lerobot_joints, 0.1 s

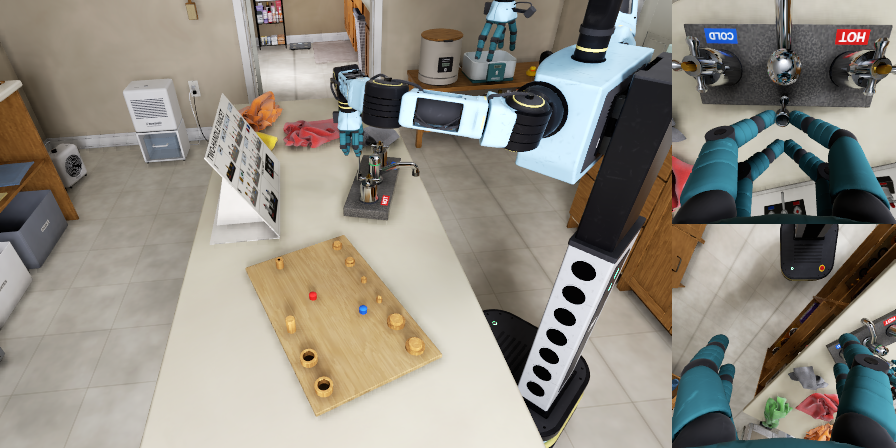R joints -21 133 52 114 -45 92 142, 363 -193 368, 0 0 -100, 0 100 0, 112, tips 19 -66 131, 19 66 131, -19 66 131, -19 -66 131. L joints 97 35 -105 73 102 -80 -23, 565 206 132, -3 -5 -100, -53 85 -3, 11, tips 18 12 130, 19 -15 130, -19 -5 130, -19 6 130. Torso joints 729. Base. Camera -259 1073 767, 58 -55 -61, -71 -70 -4
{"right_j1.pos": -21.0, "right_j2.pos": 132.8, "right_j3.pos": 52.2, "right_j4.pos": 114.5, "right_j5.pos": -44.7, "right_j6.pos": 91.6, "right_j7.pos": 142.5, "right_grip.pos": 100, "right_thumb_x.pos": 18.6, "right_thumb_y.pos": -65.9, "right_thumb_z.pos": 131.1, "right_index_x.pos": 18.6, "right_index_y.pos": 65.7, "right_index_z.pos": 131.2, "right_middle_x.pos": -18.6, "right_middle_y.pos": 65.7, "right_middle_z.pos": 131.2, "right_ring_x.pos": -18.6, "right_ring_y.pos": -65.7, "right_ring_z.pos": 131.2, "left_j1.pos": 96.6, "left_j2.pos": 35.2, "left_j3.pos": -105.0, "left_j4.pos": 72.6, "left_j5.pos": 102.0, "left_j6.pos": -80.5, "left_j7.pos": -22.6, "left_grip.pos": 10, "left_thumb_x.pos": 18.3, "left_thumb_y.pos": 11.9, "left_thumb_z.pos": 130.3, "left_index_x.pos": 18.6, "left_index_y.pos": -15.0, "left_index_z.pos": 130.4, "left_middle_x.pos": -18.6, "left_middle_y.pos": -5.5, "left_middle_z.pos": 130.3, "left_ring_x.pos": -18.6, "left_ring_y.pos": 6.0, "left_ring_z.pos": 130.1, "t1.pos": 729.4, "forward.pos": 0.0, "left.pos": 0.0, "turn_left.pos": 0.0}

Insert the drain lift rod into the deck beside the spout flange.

{"right_j1.pos": -21.0, "right_j2.pos": 132.8, "right_j3.pos": 52.2, "right_j4.pos": 114.5, "right_j5.pos": -44.7, "right_j6.pos": 91.6, "right_j7.pos": 142.5, "right_grip.pos": 100, "right_thumb_x.pos": 18.6, "right_thumb_y.pos": -65.8, "right_thumb_z.pos": 131.2, "right_index_x.pos": 18.6, "right_index_y.pos": 65.7, "right_index_z.pos": 131.2, "right_middle_x.pos": -18.6, "right_middle_y.pos": 65.7, "right_middle_z.pos": 131.2, "right_ring_x.pos": -18.6, "right_ring_y.pos": -65.7, "right_ring_z.pos": 131.2, "left_j1.pos": 96.4, "left_j2.pos": 35.2, "left_j3.pos": -105.1, "left_j4.pos": 72.6, "left_j5.pos": 101.9, "left_j6.pos": -80.3, "left_j7.pos": -22.6, "left_grip.pos": 0, "left_thumb_x.pos": 18.3, "left_thumb_y.pos": 6.9, "left_thumb_z.pos": 128.3, "left_index_x.pos": 18.6, "left_index_y.pos": -6.0, "left_index_z.pos": 127.4, "left_middle_x.pos": -18.6, "left_middle_y.pos": 2.5, "left_middle_z.pos": 126.3, "left_ring_x.pos": -18.6, "left_ring_y.pos": -2.0, "left_ring_z.pos": 126.1, "t1.pos": 729.5, "forward.pos": 0.0, "left.pos": 0.0, "turn_left.pos": 0.0}
